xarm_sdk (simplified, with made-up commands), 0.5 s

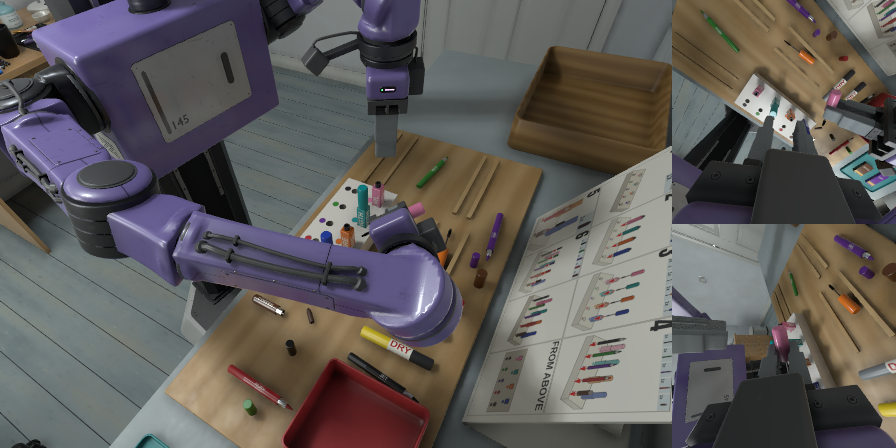R 553 15 176, -56 69 -46, 60 -4 -80, 17. L 482 73 249, 0 0 -100, 64 -77 0, 30. Base. Camera 773 -312 610, -49 46 -74, 74 67 -7
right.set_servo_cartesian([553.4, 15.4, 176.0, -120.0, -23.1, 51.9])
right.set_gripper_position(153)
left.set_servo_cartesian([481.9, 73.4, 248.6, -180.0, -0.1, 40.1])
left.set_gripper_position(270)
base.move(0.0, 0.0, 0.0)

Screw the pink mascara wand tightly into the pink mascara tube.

right.set_servo_cartesian([502.9, 58.6, 171.6, -113.5, -75.3, 60.7])
right.set_gripper_position(4)
left.set_servo_cartesian([481.7, 73.2, 248.5, -180.0, -0.1, 40.0])
base.move(0.1, 0.0, 0.0)
